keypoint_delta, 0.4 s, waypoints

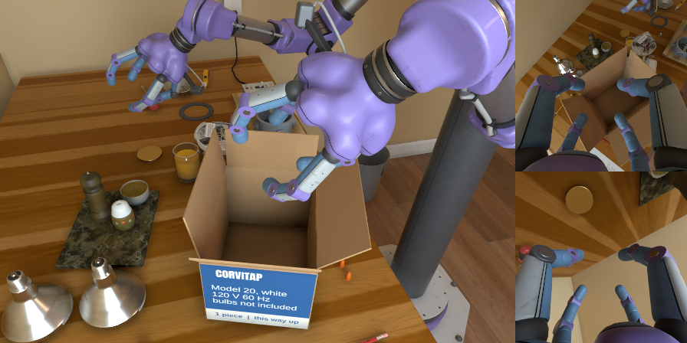R -311 475 896, -72 69 2, -66 -68 -32, 92, tips 0 -56 179, 56 0 179, 0 56 179, -56 0 179. L 29 318 434, -56 75 35, 9 -37 93, 87, tips 0 53 179, 53 0 178, 0 -53 178, -53 0 178. Camera 678, 1 64 77, 100 -1 0

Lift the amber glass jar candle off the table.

R476507430646520469587609455i500500500m500500500r500500500 L500500500500501496500498504t500500500i500500500m500500500r500500500
